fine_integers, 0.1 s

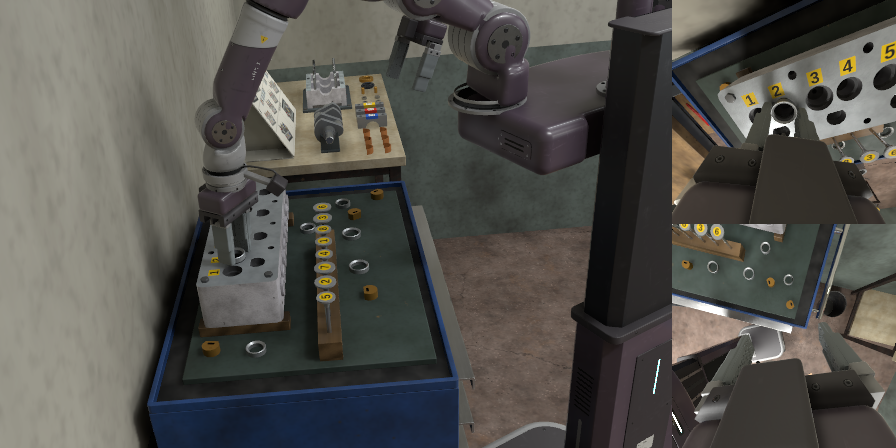R 348 162 270, 2 39 -92, 100 -5 0, 94. L 154 638 129, 3 3 -100, 54 -84 -1, 36. Base. Camera -854 950 736, 78 -39 -48, -48 -87 -8
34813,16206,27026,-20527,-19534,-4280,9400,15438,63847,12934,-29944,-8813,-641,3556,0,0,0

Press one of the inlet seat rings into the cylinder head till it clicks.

34824,16223,27015,-20527,-19536,-4282,9400,15485,63865,12321,-29939,-8819,-648,10,-2,0,1
